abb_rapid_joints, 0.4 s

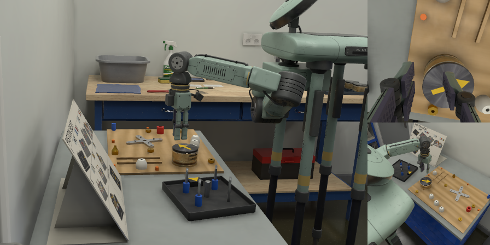R joints -85 112 73 112 -116 -97 -44, 608 165 987, 0 1 -100, 20 -98 -1, 36. Torso joints 617. Base. Camera 874 1636 1415, -18 -95 -25, -98 18 5
MoveAbsJ [-84.6,111.6,73.2,112.2,-116.2,-96.8,-43.8], vmax, fine, tool0;
g_MoveTo 35.8;
Set_torso [617.3];
Set_base [0.0,0.0,0.0];

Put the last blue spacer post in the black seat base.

MoveAbsJ [-68.7,111.6,74.9,110.0,-115.5,-96.0,-57.0], vmax, fine, tool0;
Set_base [0.2,0.2,0.0];
